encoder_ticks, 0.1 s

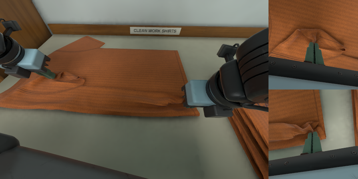R joints 147 38 -93 134 -92 85 -93, 427 -115 865, 33 5 -94, 17 -99 0, 2. L joints 11 102 38 133 86 -79 60, 449 369 867, 37 6 -93, 15 -99 0, 2. Torso joints 244. Base. Head 12 52. Camera 236 15 1137, 61 12 -78, 20 -98 0
3716,2484,989,3572,1005,3012,985,2,2169,3211,2480,3566,3031,1146,2735,2,244,0,0,2048,2180,2636

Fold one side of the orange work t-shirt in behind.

3716,2471,998,3497,1100,3034,916,0,2155,3268,2489,3496,3129,1137,2691,1,243,0,0,2048,2181,2636
